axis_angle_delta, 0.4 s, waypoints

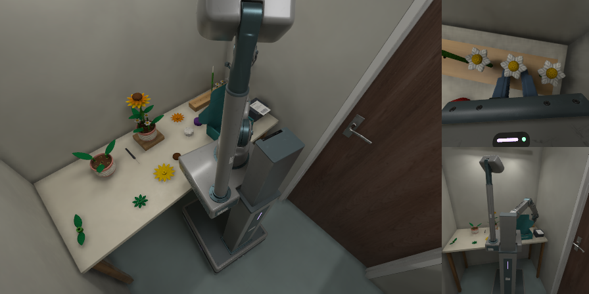R 628 -338 63, 47 24 -85, 45 -90 0, 18. Base. Camera -379 415 1019, 48 -38 -79, -54 -84 8

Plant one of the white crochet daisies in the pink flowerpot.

position: 0.0 0.0 0.1; rotation: -0.78 -0.62 0.02 0.5; gripper: 0.6
